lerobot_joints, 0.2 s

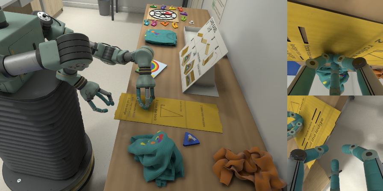R joints 111 -8 -130 133 -165 100 120, 422 12 5, 71 3 -71, -70 -3 -71, 32, tips 0 -24 147, 21 12 147, -21 12 147. L joints 56 19 -39 84 -144 103 59, 602 35 16, 19 -59 -78, 71 63 -31, 0, tips 0 3 144, 3 -6 147, -6 -4 147. Torso joints 220. Base. Camera 654 -645 693, -8 74 -67, 98 16 7
{"right_j1.pos": 110.7, "right_j2.pos": -8.3, "right_j3.pos": -129.6, "right_j4.pos": 133.4, "right_j5.pos": -164.5, "right_j6.pos": 100.1, "right_j7.pos": 120.3, "right_grip.pos": 22, "right_thumb_x.pos": 0.0, "right_thumb_y.pos": -24.0, "right_thumb_z.pos": 146.5, "right_index_x.pos": 20.8, "right_index_y.pos": 12.1, "right_index_z.pos": 146.9, "right_middle_x.pos": -20.8, "right_middle_y.pos": 11.6, "right_middle_z.pos": 146.9, "left_j1.pos": 55.9, "left_j2.pos": 18.9, "left_j3.pos": -38.5, "left_j4.pos": 84.3, "left_j5.pos": -143.7, "left_j6.pos": 102.9, "left_j7.pos": 58.7, "left_grip.pos": 0, "left_thumb_x.pos": 0.0, "left_thumb_y.pos": 3.0, "left_thumb_z.pos": 144.4, "left_index_x.pos": 3.5, "left_index_y.pos": -6.0, "left_index_z.pos": 146.7, "left_middle_x.pos": -6.3, "left_middle_y.pos": -4.3, "left_middle_z.pos": 147.4, "t1.pos": 219.7, "forward.pos": 0.0, "left.pos": 0.0, "turn_left.pos": 0.0}

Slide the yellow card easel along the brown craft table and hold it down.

{"right_j1.pos": 110.5, "right_j2.pos": -7.9, "right_j3.pos": -129.7, "right_j4.pos": 132.9, "right_j5.pos": -164.4, "right_j6.pos": 99.5, "right_j7.pos": 120.0, "right_grip.pos": 23, "right_thumb_x.pos": 0.0, "right_thumb_y.pos": -24.3, "right_thumb_z.pos": 146.9, "right_index_x.pos": 20.4, "right_index_y.pos": 11.6, "right_index_z.pos": 147.0, "right_middle_x.pos": -21.2, "right_middle_y.pos": 11.7, "right_middle_z.pos": 147.0, "left_j1.pos": 54.4, "left_j2.pos": 18.4, "left_j3.pos": -38.7, "left_j4.pos": 82.7, "left_j5.pos": -144.3, "left_j6.pos": 101.3, "left_j7.pos": 57.9, "left_grip.pos": 24, "left_thumb_x.pos": 0.0, "left_thumb_y.pos": -17.5, "left_thumb_z.pos": 130.2, "left_index_x.pos": -24.6, "left_index_y.pos": 14.3, "left_index_z.pos": 120.8, "left_middle_x.pos": 24.4, "left_middle_y.pos": 14.5, "left_middle_z.pos": 120.5, "t1.pos": 219.3, "forward.pos": 0.0, "left.pos": -0.1, "turn_left.pos": 0.0}
